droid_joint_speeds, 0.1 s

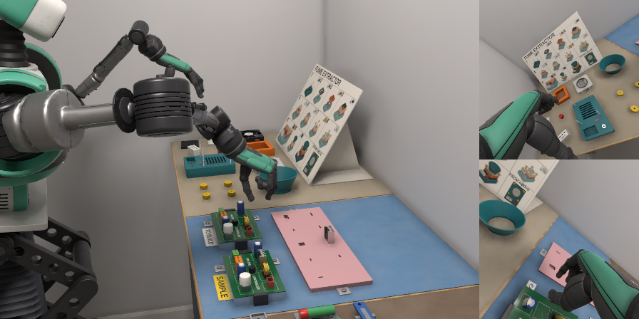R joints 110 37 -117 105 -125 64 -88, 556 -111 76, 0 0 -100, 98 -17 0, 14, tips 16 26 125, 15 67 126, 6 44 74, -10 40 66, -21 39 59. L joints 34 56 1 121 56 -98 25, 477 333 234, 0 0 -100, -100 0 0, 96, tips 15 12 123, 21 -106 124, 4 -106 125, -13 -107 122, -28 -104 102. Torso joints 234. Base. Camera 141 -1266 622, 28 89 -35, 95 -32 -4

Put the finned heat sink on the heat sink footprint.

[0.06, 0.24, -0.13, -0.32, 0.14, -0.37, -0.48, 0.86, 0.000, 0.000, 0.000, 0.000, 0.000, 0.000, 0.000, 0.000, 0.000, 0.000, 0.000, 0.000, 0.000, 0.000, 0.000, -0.04, 0.00, 0.03, 0.02, 0.00, 0.01, 0.00, 0.00, 0.000, 0.000, 0.000, 0.000, 0.000, 0.000, 0.000, 0.000, 0.000, 0.000, 0.000, 0.000, 0.000, 0.000, 0.000, 0.004, 0.000, 0.000, 0.00]
